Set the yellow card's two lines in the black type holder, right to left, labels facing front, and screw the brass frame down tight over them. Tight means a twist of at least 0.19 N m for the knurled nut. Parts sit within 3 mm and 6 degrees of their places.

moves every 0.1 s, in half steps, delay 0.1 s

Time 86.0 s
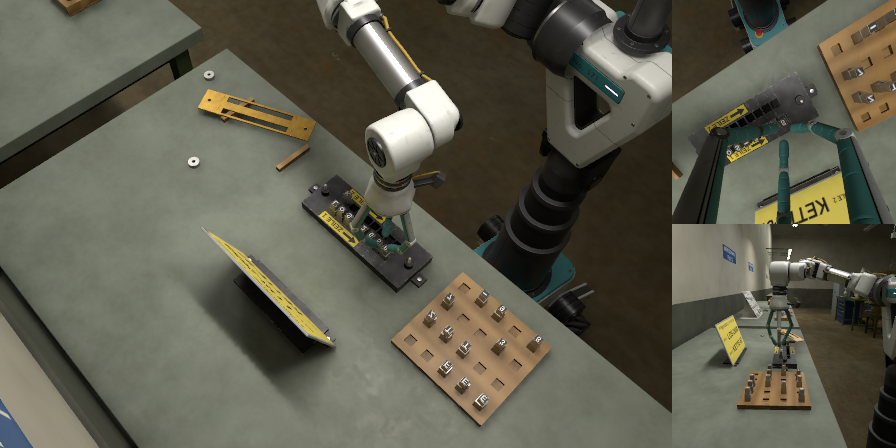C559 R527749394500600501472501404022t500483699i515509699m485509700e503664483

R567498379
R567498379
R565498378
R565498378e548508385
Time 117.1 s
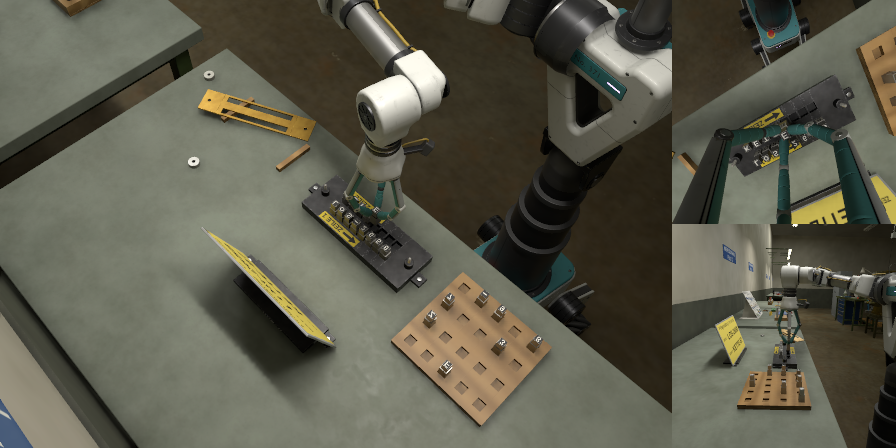C559 R523751414500600500472500404012t500488699i511506699m489506700e500675503

R504526497
R505528498
R504528500
R503524499
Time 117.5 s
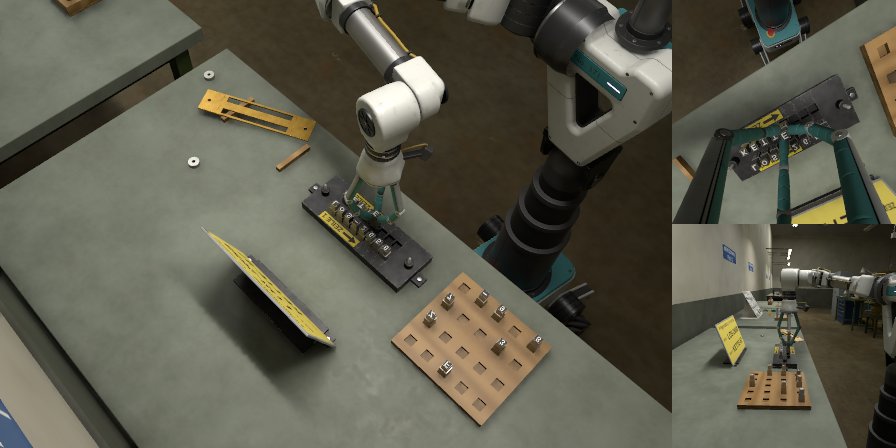C559 R523755414500600500472500404012t500488699i511506699m489506700e500678502

R503516499
hold
R503500499
hold
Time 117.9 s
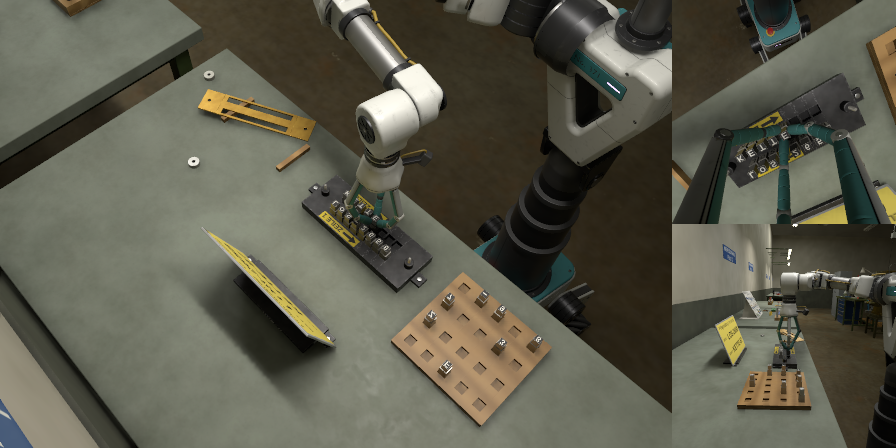C559 R523758414500600500472500404012t500488699i511506699m489506700e500679502

hold
Rt500503499i496498499m505497498
Rt500499500i500500501m500500501
Ri501500500m499500500
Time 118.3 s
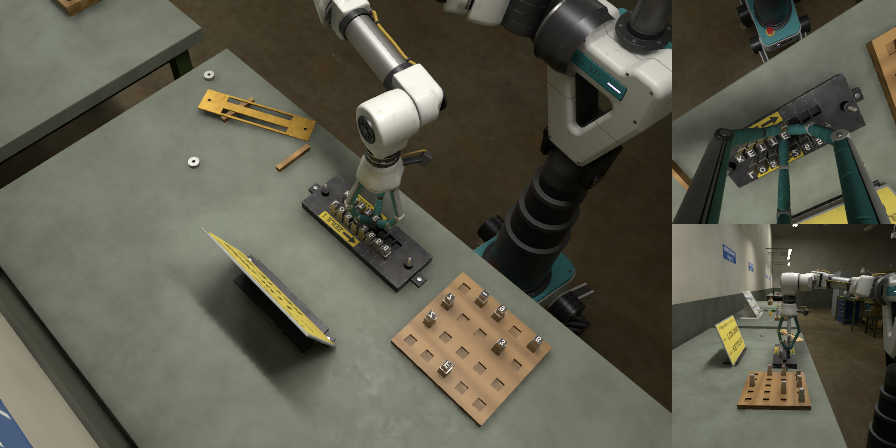C559 R523758414500600500472500404013t500488699i511506699m489506700e500679502

Rt500499500i501501500m498501500
Rt500498500i502501499
Rt500497500i502502500m498501500
Rm498501500
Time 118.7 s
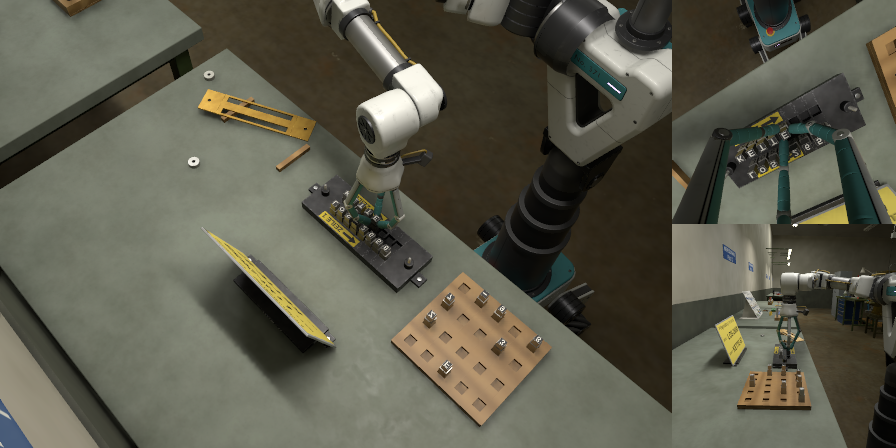C559 R523758414500600500472500404018t500485699i514507699m487507700e500679502

Rm498501500
R503488499
R503468499e503482508
R517452488e503470495
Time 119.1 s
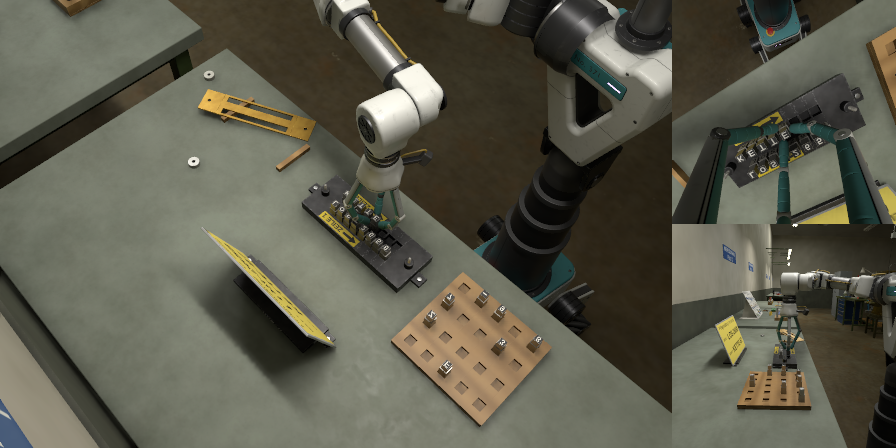C559 R523757414500600500472500404020t500483699i514508700m485508700e500679502

R540444469e502466465
R570456445i501500500e501466431
R591472424t500499500
R602486415
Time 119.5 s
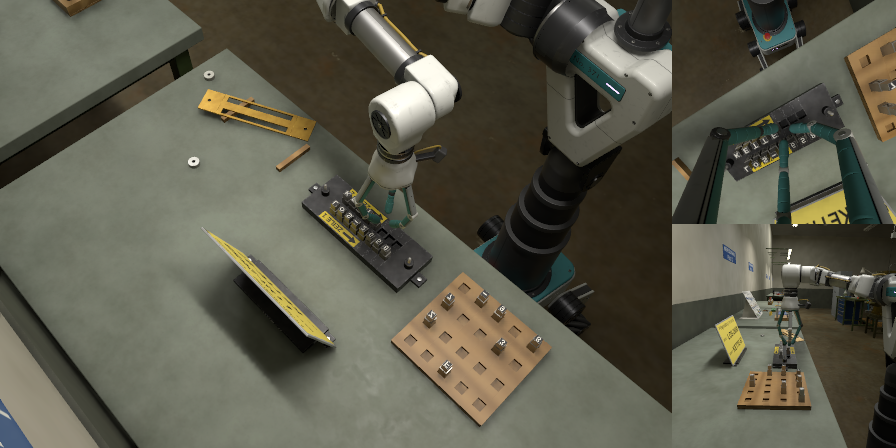C559 R532749407500600500472500404021t500483699i515508700m485508700e500672492

R611496412
R609498411
R609498411e525486376
R610498414
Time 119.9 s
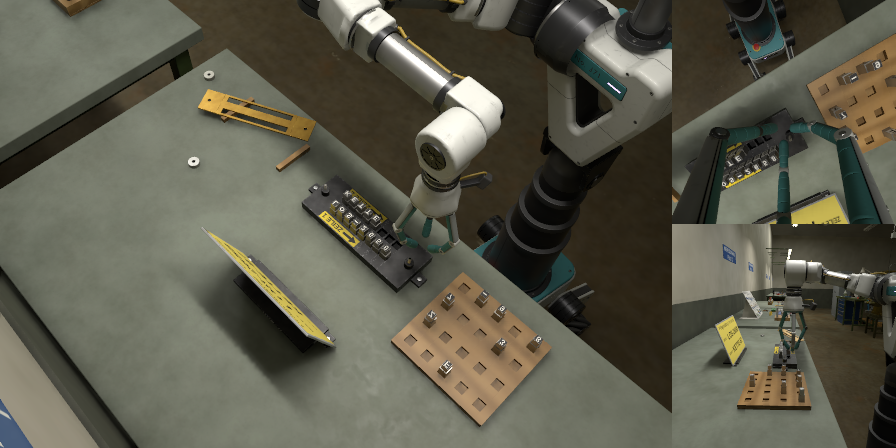C559 R547749394500600501472501404022t500482699i515508700m485508700e502671476

R607498415
R602502419
R592510427
R572524444
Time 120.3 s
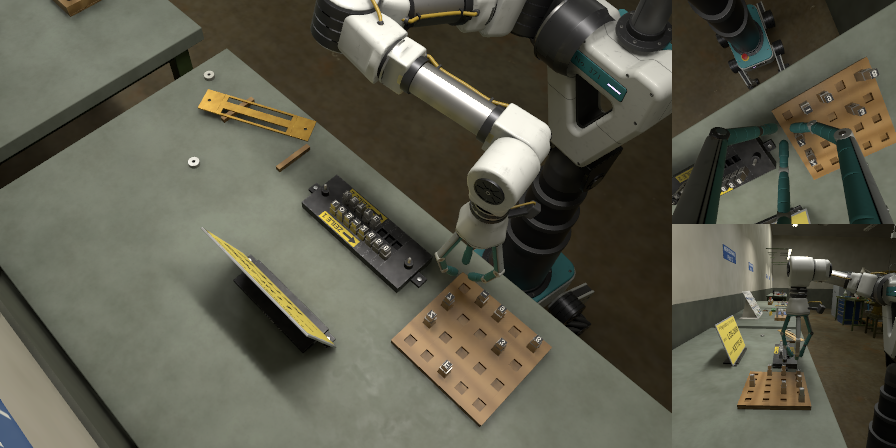C559 R564749380500600501472501404022t500482699i515508700m485508700e509668455

R547536463
R525542481
R510540494
R505532498
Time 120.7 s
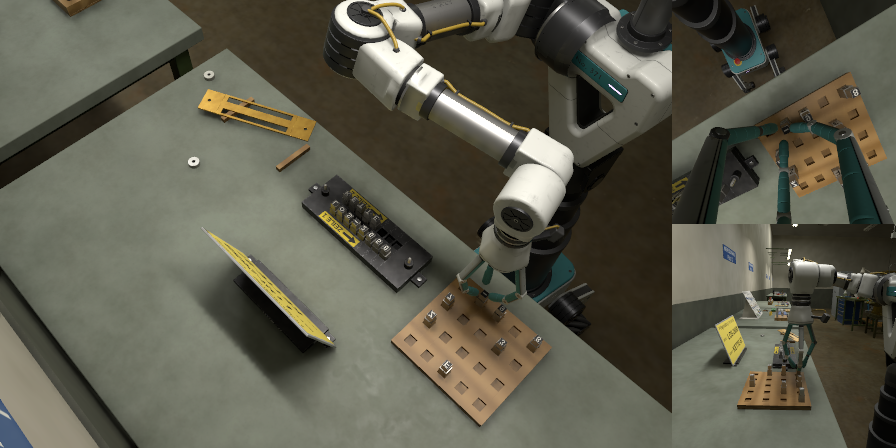C559 R572756374500600501472501404022t500482699i515508700m485508700e513672444

hold
hold
hold
hold
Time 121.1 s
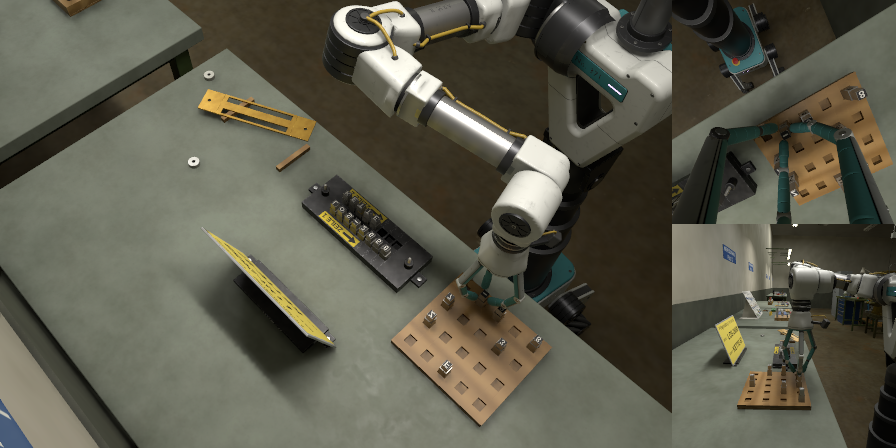C559 R572758374500600500472500404022t500482699i515508700m485508700e513674444

Rt500505500i495498500m505497500
hold
Rt500505500i495497500m505497500
Rt500505500i499500500m501500500
Rt500503499i495497498m506497498
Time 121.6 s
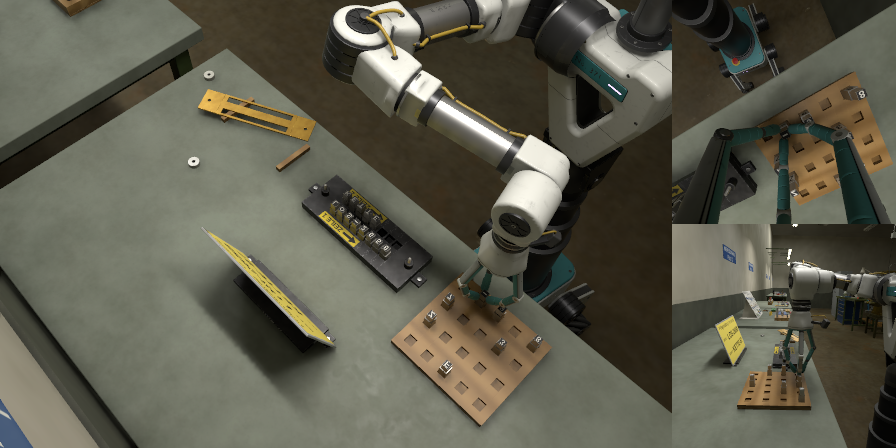C559 R572758374500600500472500404014t500488700i512507700m488507700e513674444

Rt500506497i490494495m511494495
R503488499
R503468499i490495497m510494496e502478505
R499438502i491496497
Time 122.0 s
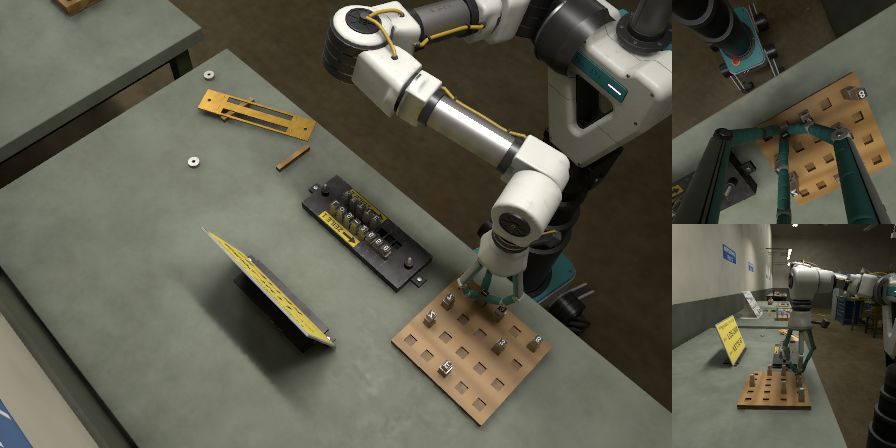C559 R572757374500600500472500404012t500488699i511506699m489506699e513673444

R495408506m509495497
R475404523
R446424547
R416454570
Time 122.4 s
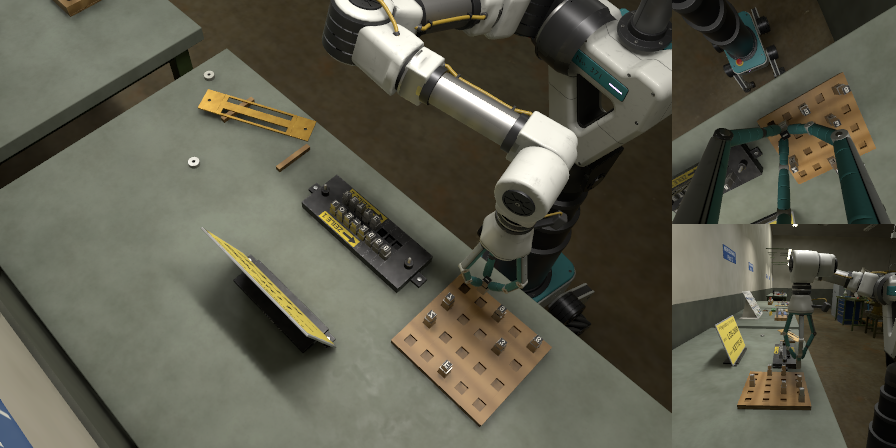C559 R568743377500600500472500404012t500488699i511506699m489506700e512665450

R398478584
R393490590e456506630
R393496590
R393498590
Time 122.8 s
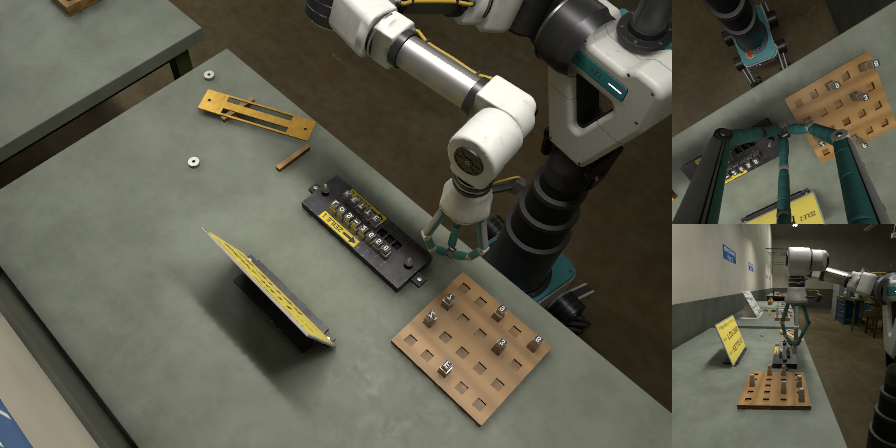C559 R553740389501600500472500404012t500488699i511506699m489506700e506666465

R394500588
R400504585
R409510576
R430520559i490497496m509494496
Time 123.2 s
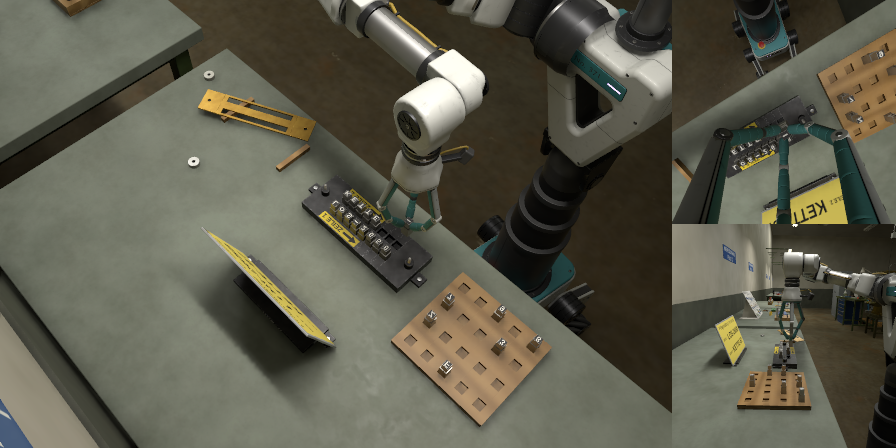C559 R533741405501600500472500404012t500488699i511506699m489506700e501670491

R455534538e498524555
R479544521
R492544507i492496497m510495496
R499534502
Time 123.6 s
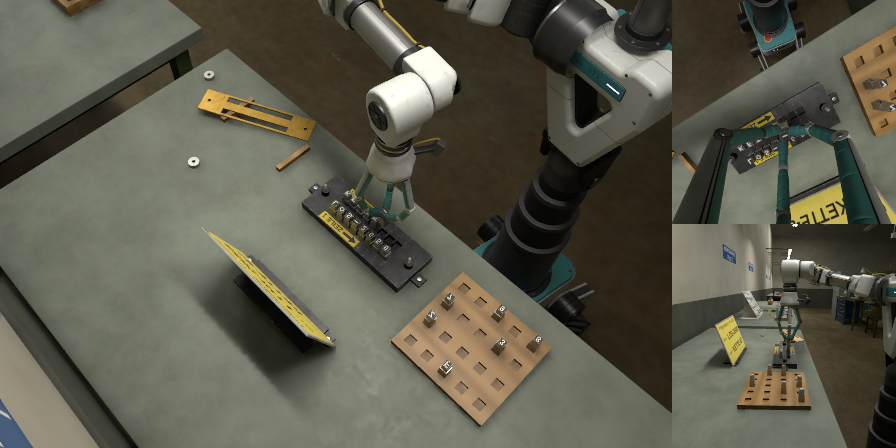C559 R527748411500600500472500404012t500488699i510507699m488505700e500674498

hold
Ri493495497
hold
hold
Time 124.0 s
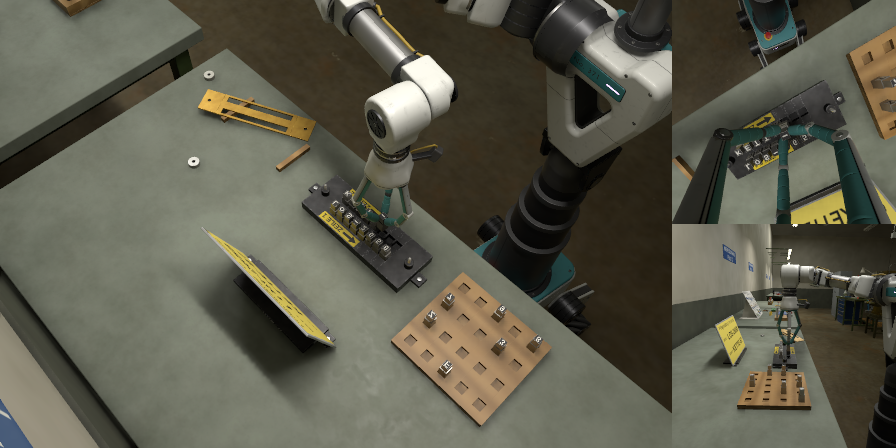C559 R527750411500600500472500404012t500488699i510507699m489505700e500676498

hold
R503498499500488500500
R504498500500478500500
hold
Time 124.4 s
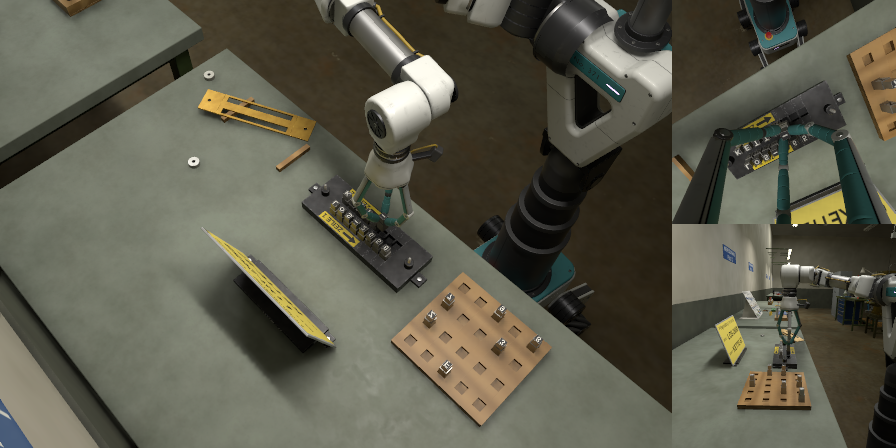C559 R527750411500600500475500403012t500488699i510507699m489505700e500676498

R504498500500488500500
hold
hold
Ri492494497m511496496
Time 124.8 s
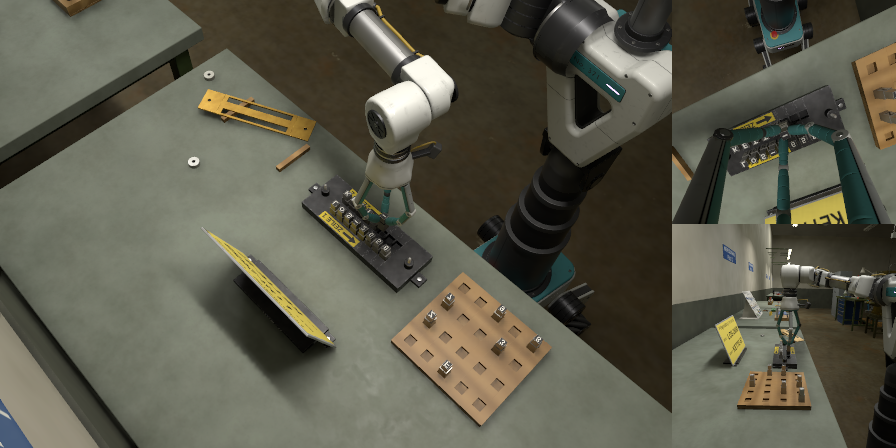C559 R527751411500600500482500402012t500488699i510507699m489505700e500676498

hold
hold
R501506498
R502516496
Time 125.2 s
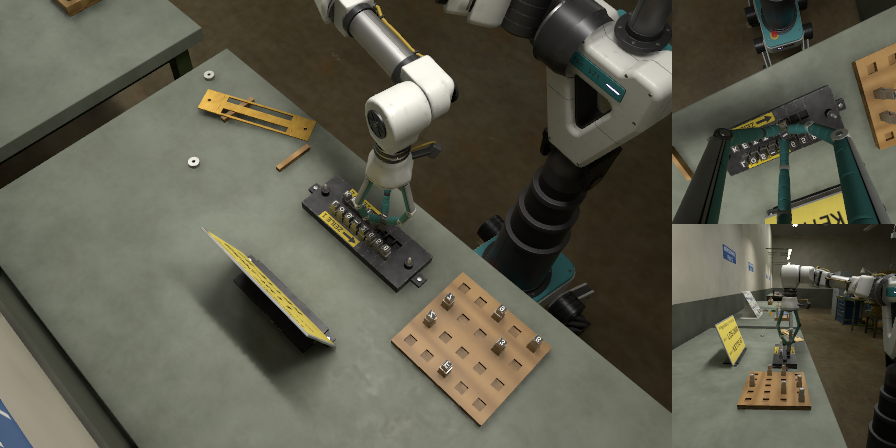C559 R527751411500600500482500402012t500488699i512505699m490507699e500676498

R502526496i490497497m509494496
R504528497
R503528499
R502524501
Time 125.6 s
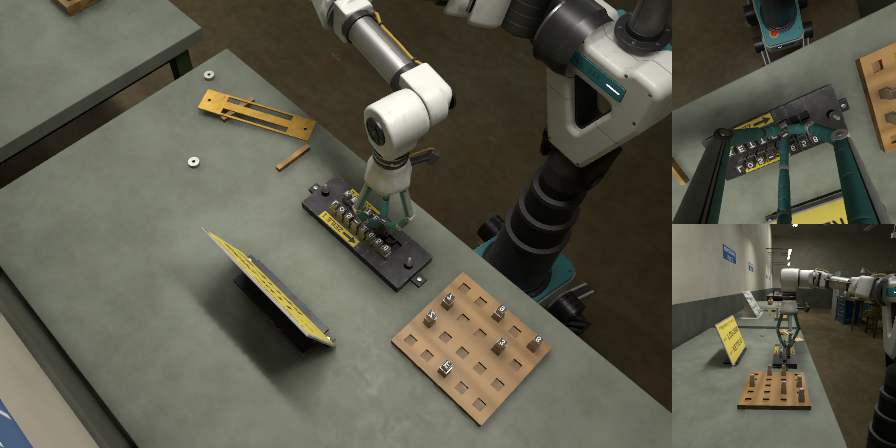C559 R527755410501600500482500402012t500488699i511506699m490506699e499678497

R502516501
hold
hold
hold
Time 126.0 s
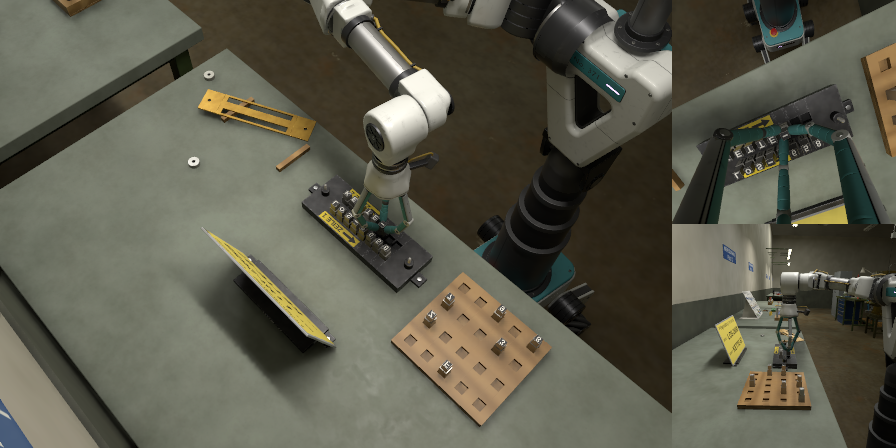C559 R527758411500600500482500402012t500488699i511507699m489506699e499680497

R503498499t500504499i494496498m507496498
Rt500501499i498499499m502499499
Rt500499500i501500500m499500500
Rt500499500i501501500m499501500
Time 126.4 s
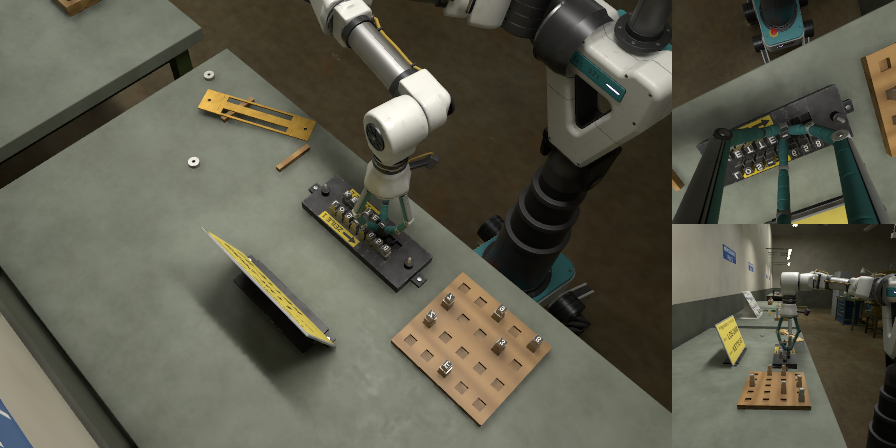C559 R527758410500600500482500402014t500487699i511507699m488506700e499680497

Rt500498500i502501500m499501500
Rt500498500i502501500m498501500
Rt500498500
hold
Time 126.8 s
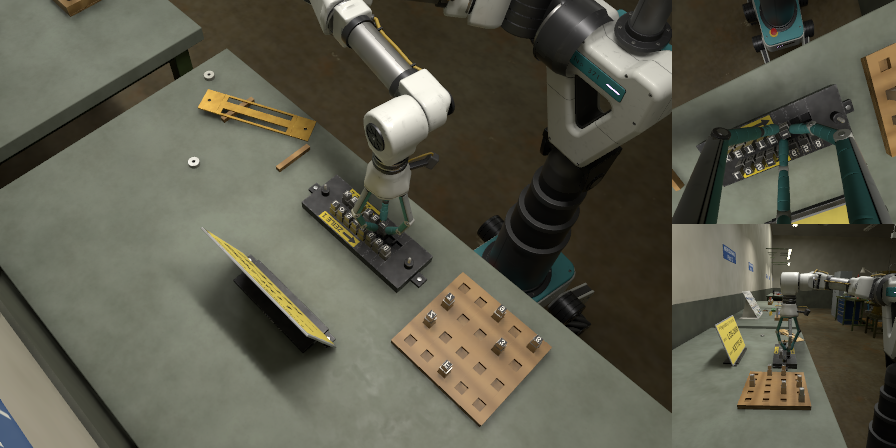C559 R527758411500600500482500402018t500485699i514509699m487507699e499680497

R503496499
R503478499m499501500
R507460495
R529448477499502502500e504468473
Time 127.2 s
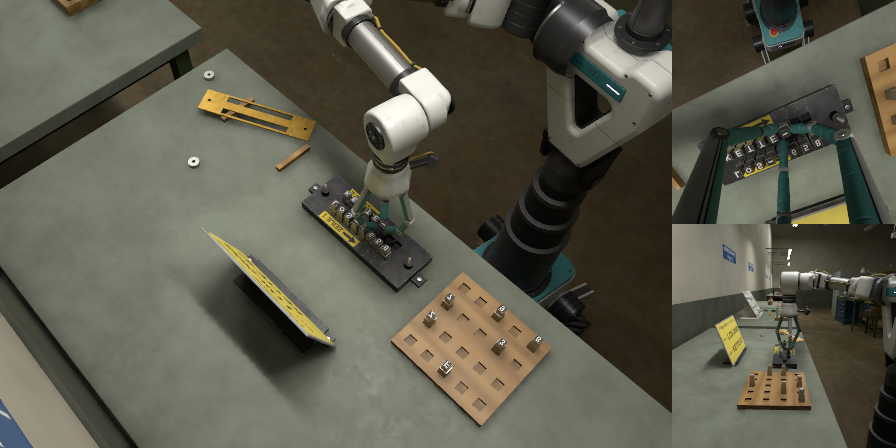C559 R527755410500600500482500402019t500484699i514509699m486508699e499679497

R557450452e504462442
R585464428500504500500i501500500m499501500e507468405
R599480413500504500500t500499501e509478386
R605494409500504500500e517484375
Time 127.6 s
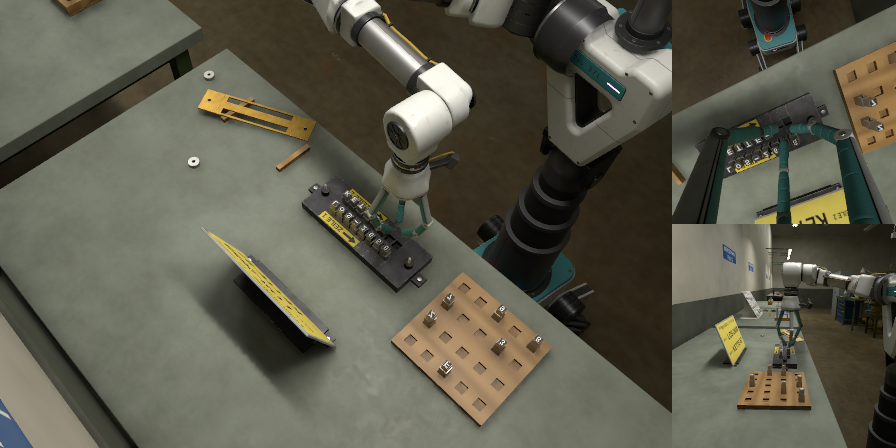C559 R535749403500600500481500402020t500484699i514509699m485508699e500674489

R608498408500504500500
R608498408500504500500
R610498407498504499500
R609498406498504499500
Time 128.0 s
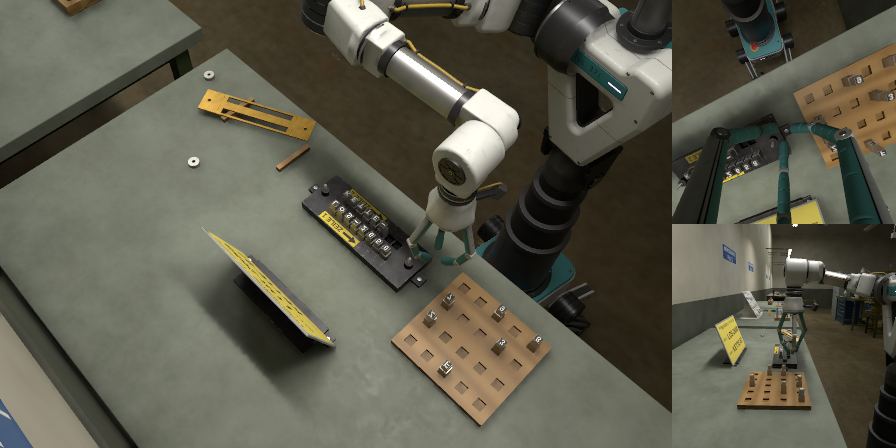C559 R552749388500600501479500402022t500483700i515509699m485509700e504671467

R609498406498504499500
R608498408500504500500e560492383
R608498408500504500500
R608498408498504499500
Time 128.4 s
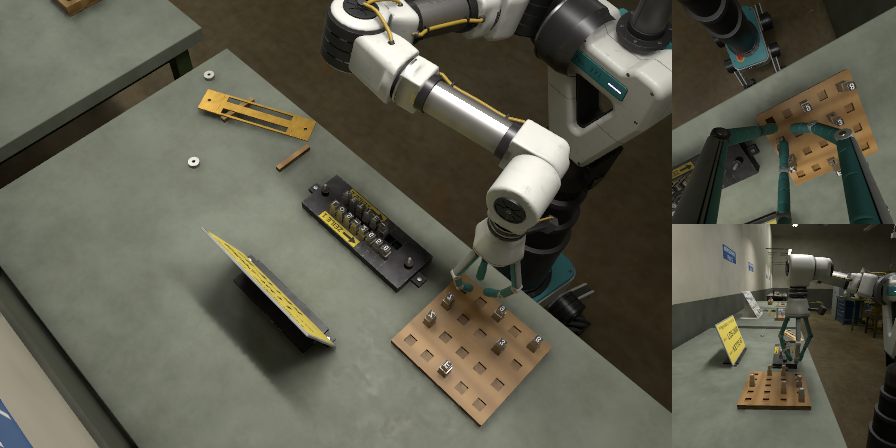C559 R572749370500600501476501403022t500483700i515509699m485509700e516670441

R605500409498504499500
R596506418498504499500
R584516430
R560530451498504499500
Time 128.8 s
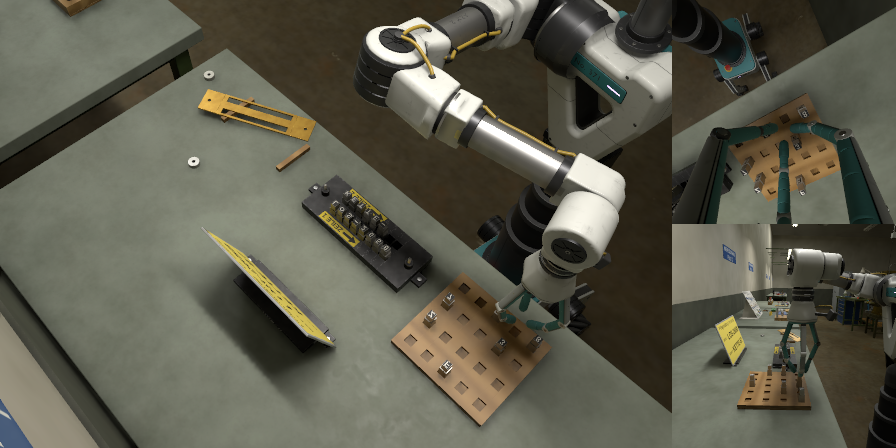C559 R587749358500600501474501403022t500483700i515509699m485509700e525670428

R537540469
R518542487e512518484
R507538495
R503524499
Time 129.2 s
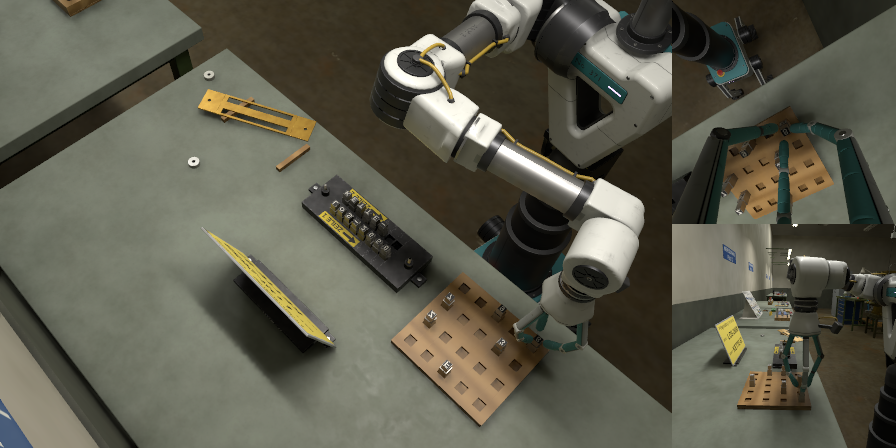C559 R593756352500600500473500404022t500483700i515509699m485509700e532674421

R504514502
hold
hold
hold
Rt500504500i498498500m502499500
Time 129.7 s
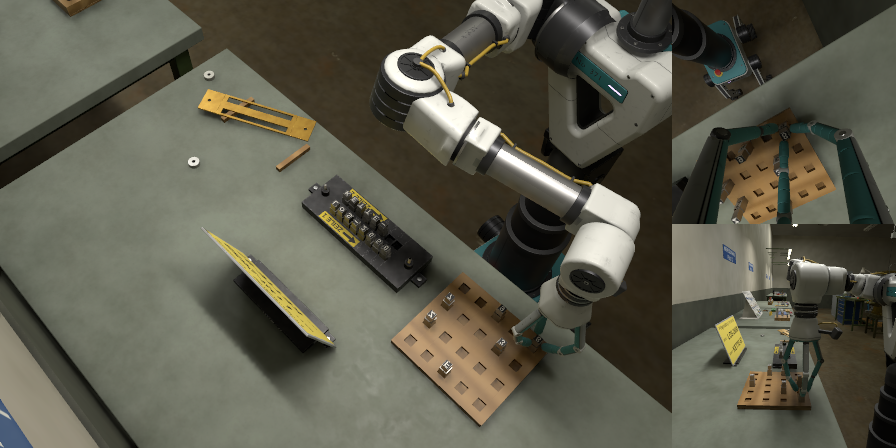C559 R593758353501600500473500404022t500483700i515509699m485509700e532675421

Rt500506500i496497500m504498500
Rt500506500m504498500
Rt500506500i496498500m504497500
Rt500502499i498499499m502498499
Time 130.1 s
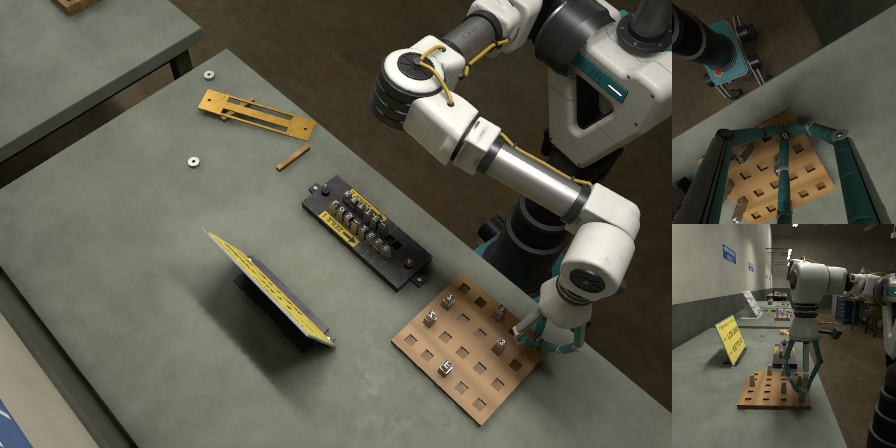C559 R593758353501600500473500404014t500488700i512507700m488508700e532675421

Rt500506497i492496497m507495497
R502496501t500507497i490495496m510494496
R502478501
R502452501i492495497
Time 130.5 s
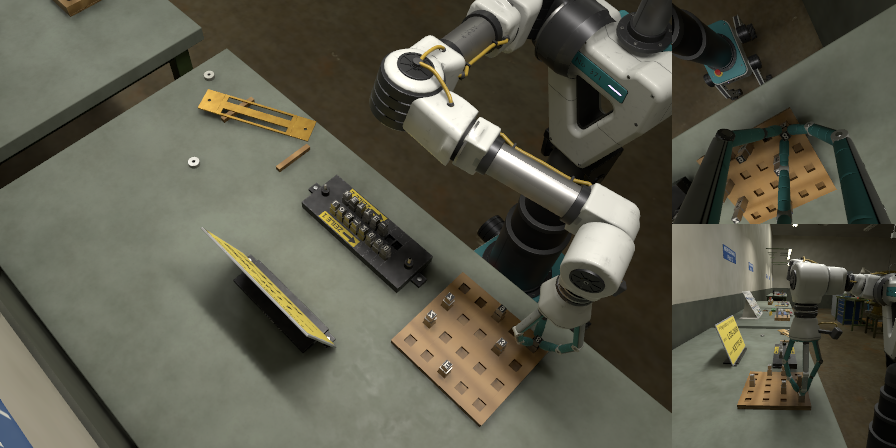C559 R593758353501600500473500404012t500490699i511506699m488507700e532675421

R496420504
R487400513
R459412538
R430440566i491497497
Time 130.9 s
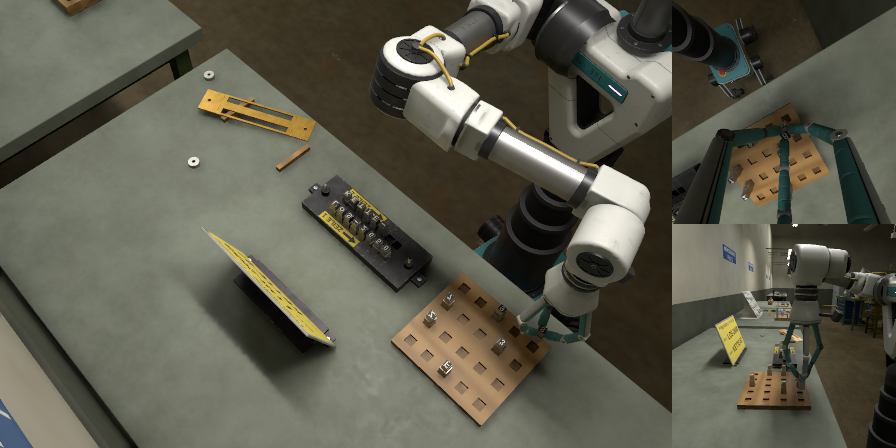C559 R591746354501600500473500404011t500490699i511505699m489507700e531670422

R405470585e423486593
R395486595e418494607
R394494597502500501500
R394498597
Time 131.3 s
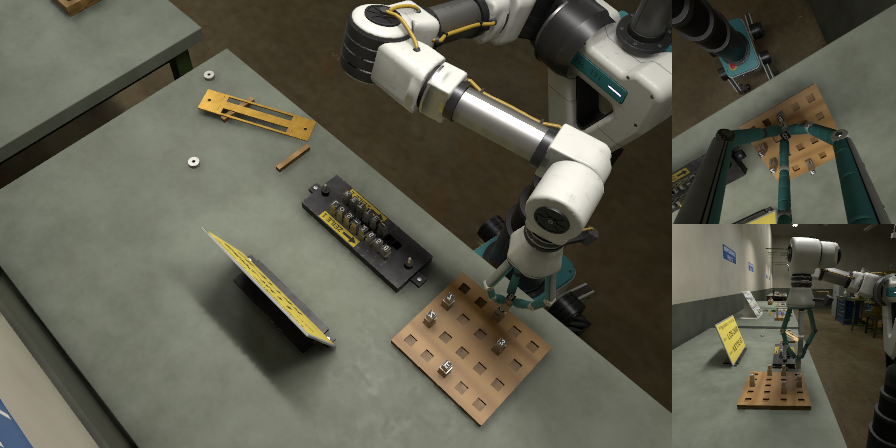C559 R574740369501600499473500404011t500490699i511506699m488508700e517666441

R395498595
R395500595
R396498593e450512629
R396498593e458510631
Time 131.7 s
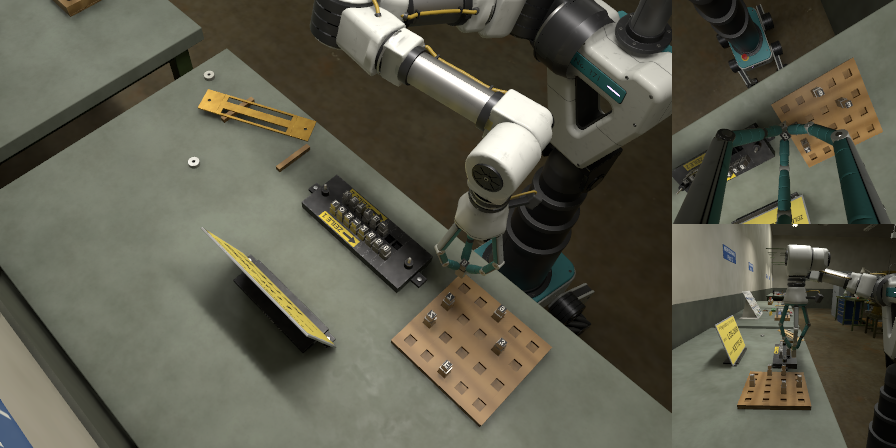C559 R558740383501600499473500404011t500490699i511506699m488508700e508668457

R396498593e466512633
R398500593e475516632
R404506586
R417512573
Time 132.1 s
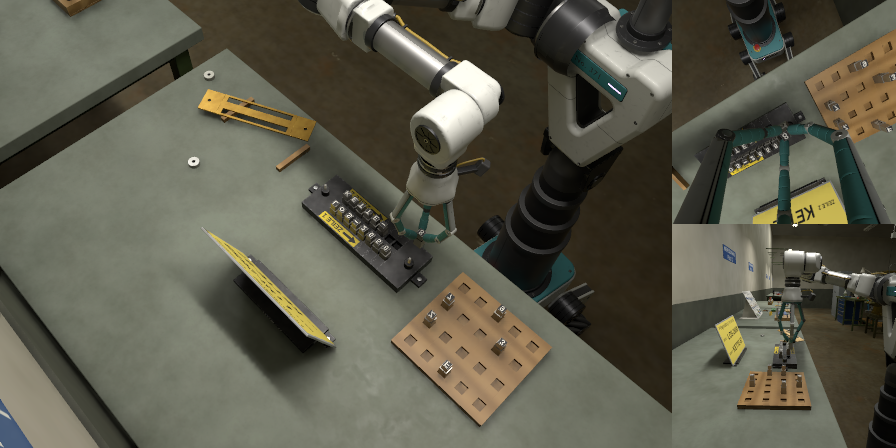C559 R540741398501600500473500404011t500490699i511506699m488508700e502670479

R443528552
R467540531
R487546513
R498542504
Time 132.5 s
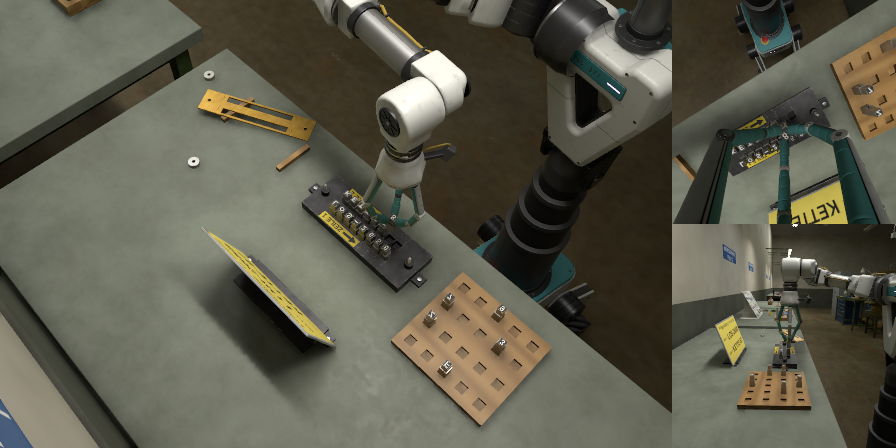C559 R530747407501600500473500404011t500490699i511506699m488508700e500676493

R503526499i491497497m509493496
hold
R503502499
hold
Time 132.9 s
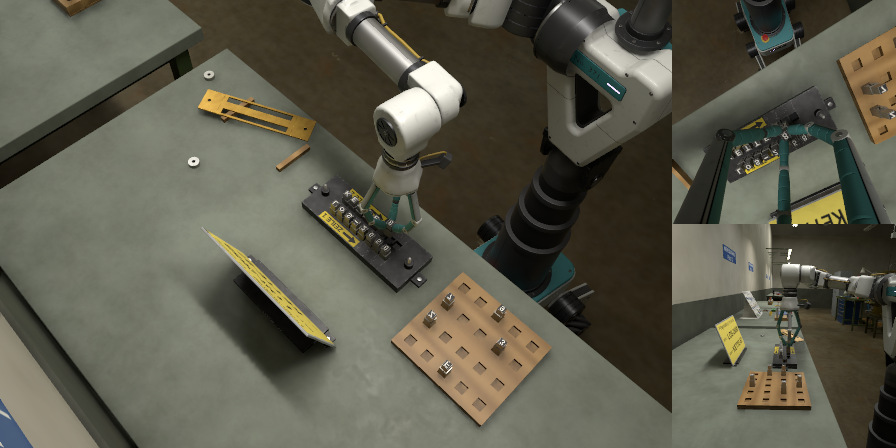C559 R530750407500600500473500404011t500490699i510506699m488507700e499678493

hold
R503508499
R505518498
R505528498
R505528498
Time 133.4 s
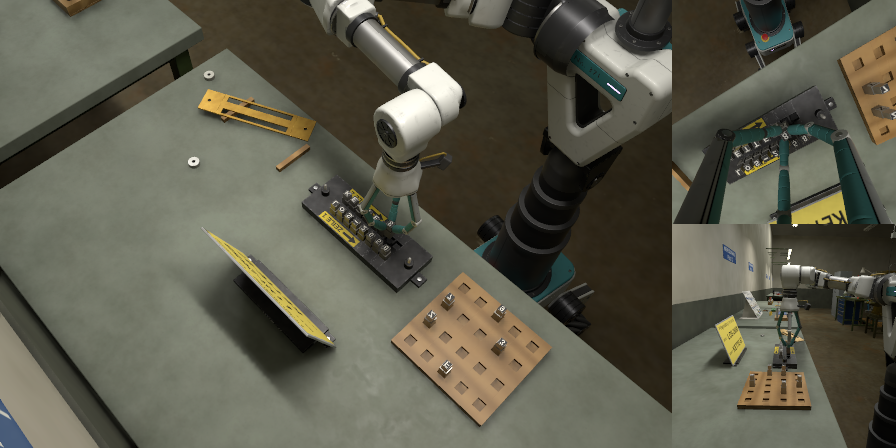C559 R530752407500600500473500404011t500490699i510506699m488507700e499679493

hold
R504508500
hold
hold
